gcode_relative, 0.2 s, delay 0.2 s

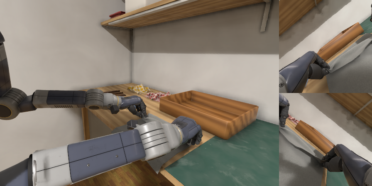R 584 -128 785, 56 12 -82, 80 18 57, 0, tips 15 43 125, 23 50 126, 4 48 125, -13 47 122, -28 49 110. L 588 111 786, 57 -7 -82, -81 10 -57, 0, tips 13 -43 125, 23 -53 126, 5 -48 125, -12 -47 122, -27 -49 110. Base. Camera 198 -398 1070, 56 78 -27, 81 -58 1

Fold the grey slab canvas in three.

T1 G91 G1 X1.9 Y0.0 Z1.1 A0.0 B0.0 C0.0 S0.3
T1 M100 (thumb) -1.7 -28.0 9.0
T1 M100 (index) 2.2 19.3 4.6
T1 M100 (middle) -0.1 13.7 2.8
T1 M100 (ring) 0.0 8.9 0.0
T1 M100 (little) -0.5 10.4 0.5
T2 G91 G1 X2.3 Y0.0 Z1.3
T2 M100 (thumb) -2.1 28.2 9.4
T2 M100 (index) 1.3 -19.4 5.6
T2 M100 (middle) -0.7 -12.9 4.3
T2 M100 (ring) -0.1 -9.4 0.0
T2 M100 (little) -0.6 -9.4 0.0
